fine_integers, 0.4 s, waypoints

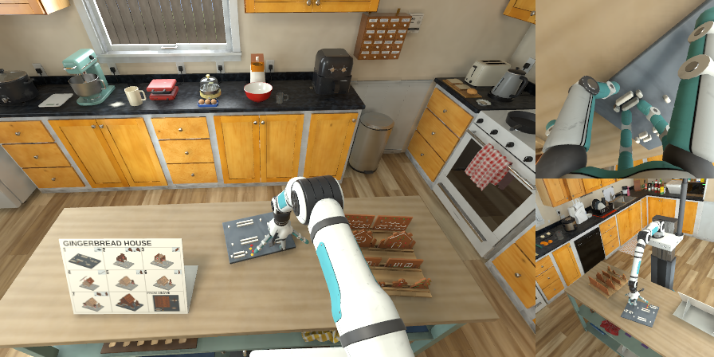R 670 110 891, 1 0 -100, 98 18 1, 42, tips 0 -26 147, 113 -37 129, 16 25 148, -16 27 148, -113 -37 129. Base. Camera 29 186 1876, 73 -2 -68, -3 -100 0
66965,10987,89069,20100,24043,145,4189,0,-2630,14662,11327,-3695,12872,1580,2511,14777,-1552,2669,14774,-11257,-3699,12933,0,0,0

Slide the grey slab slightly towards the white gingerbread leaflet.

66468,10808,88858,20165,24075,18,2318,0,-2569,14650,11342,-3710,12858,1495,1599,14437,-1576,1232,14356,-11249,-3706,12945,-17,-11,-2
